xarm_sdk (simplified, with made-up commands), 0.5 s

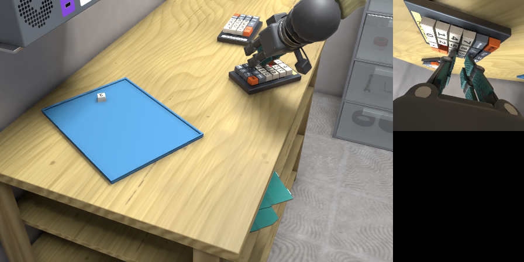R 636 -602 64, 47 -57 -67, 77 64 0, 21. Camera 555 317 539, 19 -77 -61, -97 -25 1
arm.set_servo_cartesian([636.2, -602.1, 63.8, 179.9, 47.7, 129.4])
arm.set_gripper_position(160)

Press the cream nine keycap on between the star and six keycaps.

arm.set_servo_cartesian([635.8, -603.8, 65.1, 179.9, 47.6, 129.3])
arm.set_gripper_position(161)
